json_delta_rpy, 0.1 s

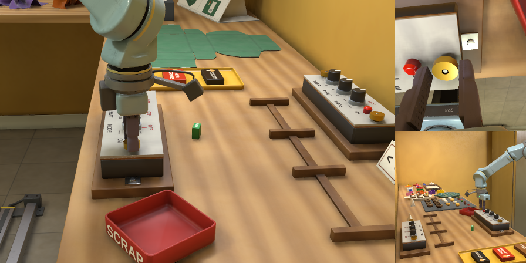R 561 -130 81, 0 0 -100, 13 -99 0, 31. Camera 571 -777 398, 12 90 -42, 99 -12 3

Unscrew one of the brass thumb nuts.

{"arm": {"rotation": {"roll": 0.0, "pitch": 0.0, "yaw": -0.2}, "grip": 0.25}}
